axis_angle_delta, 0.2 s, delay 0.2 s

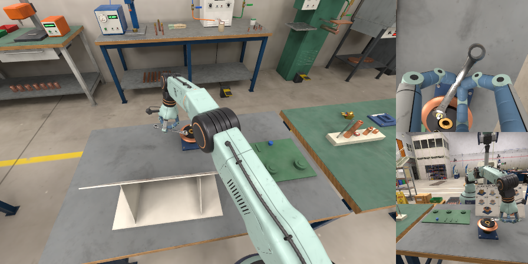R 641 244 961, -9 21 -97, 94 -31 -15, 6, tips 0 -18 133, 5 4 130, -7 5 129. Base. Camera 48 196 1551, 67 -13 -73, -18 -98 0

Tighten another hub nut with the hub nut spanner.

position: 0.8 -0.3 0.0; rotation: -0.09 -0.16 -0.98 2.6; gripper: 0.0; thumb: 0.0 1.7 -1.2; index: -1.3 -0.9 -1.3; middle: 1.2 -0.8 -1.1
base: 0.0 0.0 0.0
